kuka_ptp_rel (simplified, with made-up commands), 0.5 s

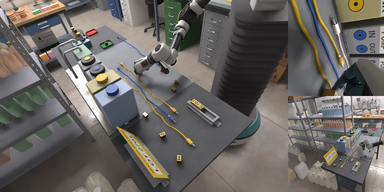R joints -5 43 75 -10 -69 40, 295 -674 25, -46 -45 -77, 70 -72 0, 10, tips 15 27 125, 16 61 126, 7 43 71, -10 40 63, -21 40 56. Torso joints 443. Base. Camera 1044 -369 685, -62 -26 -74, -24 96 -14

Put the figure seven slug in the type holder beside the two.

PTP_REL {A1 -3.59, A2 6.42, A3 8.49, A4 8.45, A5 -5.51, A6 -2.81}
GRIP(0.0)
SET_middle({middle_x 0.1, middle_y 0.2, middle_z -4.6})
SET_ring({ring_x 0.2, ring_y 0.9, ring_z -4.3})
SET_little({little_x -0.8, little_y 0.8, little_z -2.8})
